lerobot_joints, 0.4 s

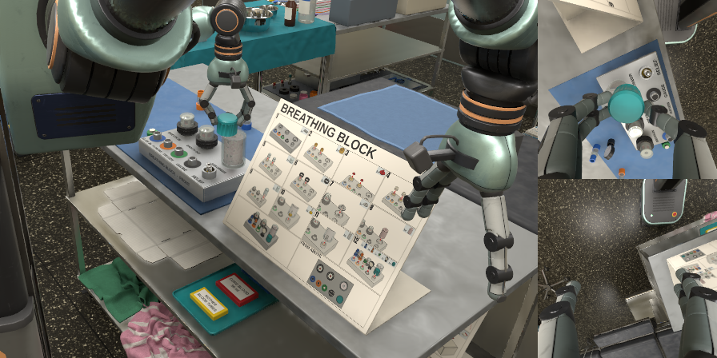R joints -14 129 120 118 -59 -63, 410 -385 363, 0 0 -100, 0 100 0, 126, tips 0 -75 146, 12 74 147, -12 74 147. L joints -4 44 124 47 -110 18, 374 359 184, 0 1 -100, -99 12 0, 39, tips 0 28 145, 12 -28 146, -12 -28 146. Torso joints 861. Base. Camera 20 -787 736, 32 80 -51, 94 -35 6
{"right_j1.pos": -14.2, "right_j2.pos": 129.0, "right_j3.pos": 119.8, "right_j4.pos": 118.4, "right_j5.pos": -58.9, "right_j6.pos": -63.2, "right_grip.pos": 100, "right_thumb_x.pos": 0.0, "right_thumb_y.pos": -74.9, "right_thumb_z.pos": 145.6, "right_index_x.pos": 11.5, "right_index_y.pos": 73.7, "right_index_z.pos": 146.7, "right_middle_x.pos": -11.5, "right_middle_y.pos": 73.7, "right_middle_z.pos": 146.7, "left_j1.pos": -3.6, "left_j2.pos": 44.4, "left_j3.pos": 123.7, "left_j4.pos": 47.3, "left_j5.pos": -110.0, "left_j6.pos": 17.5, "left_grip.pos": 31, "left_thumb_x.pos": 0.0, "left_thumb_y.pos": 28.0, "left_thumb_z.pos": 145.0, "left_index_x.pos": 11.5, "left_index_y.pos": -28.1, "left_index_z.pos": 146.0, "left_middle_x.pos": -11.5, "left_middle_y.pos": -27.6, "left_middle_z.pos": 146.4, "t1.pos": 861.0, "forward.pos": 0.0, "left.pos": 0.0, "turn_left.pos": 0.0}

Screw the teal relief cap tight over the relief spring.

{"right_j1.pos": -14.5, "right_j2.pos": 129.3, "right_j3.pos": 119.6, "right_j4.pos": 118.7, "right_j5.pos": -58.6, "right_j6.pos": -63.4, "right_grip.pos": 100, "right_thumb_x.pos": 0.0, "right_thumb_y.pos": -74.9, "right_thumb_z.pos": 145.6, "right_index_x.pos": 11.5, "right_index_y.pos": 73.6, "right_index_z.pos": 146.8, "right_middle_x.pos": -11.5, "right_middle_y.pos": 73.6, "right_middle_z.pos": 146.8, "left_j1.pos": -15.5, "left_j2.pos": 42.4, "left_j3.pos": 128.7, "left_j4.pos": 42.2, "left_j5.pos": -103.7, "left_j6.pos": 22.0, "left_grip.pos": 19, "left_thumb_x.pos": 0.0, "left_thumb_y.pos": 11.8, "left_thumb_z.pos": 140.1, "left_index_x.pos": 11.5, "left_index_y.pos": -15.8, "left_index_z.pos": 143.1, "left_middle_x.pos": -11.5, "left_middle_y.pos": -14.8, "left_middle_z.pos": 143.4, "t1.pos": 861.0, "forward.pos": 0.2, "left.pos": -0.1, "turn_left.pos": 0.0}
